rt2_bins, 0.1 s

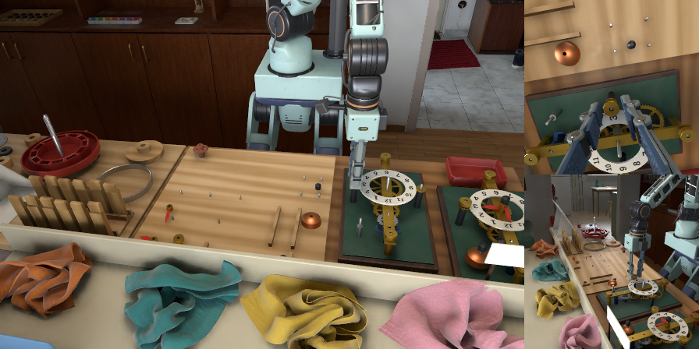R 491 218 102, 0 0 -100, -99 -10 0, 32. Base. Camera 1243 195 681, -77 -20 -61, -21 98 -6

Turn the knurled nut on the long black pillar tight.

0 128 128 128 128 128 174 195 128 128 128
